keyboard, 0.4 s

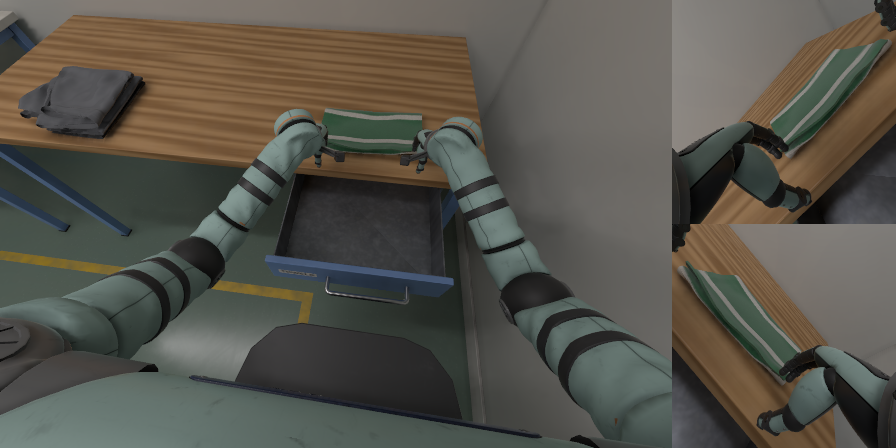R 199 521 480, 1 99 12, 5 -12 99, 52, tips 12 7 104, 18 72 105, 4 72 105. L -46 519 501, 1 99 12, -14 12 -98, 53, tips 12 -6 105, 18 -72 105, 3 -71 105. Base. Head 8 55. Camera 1383, -1 87 49, 100 1 0

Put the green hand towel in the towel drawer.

R> r1 s1 L> x1 B 49 0 0.1
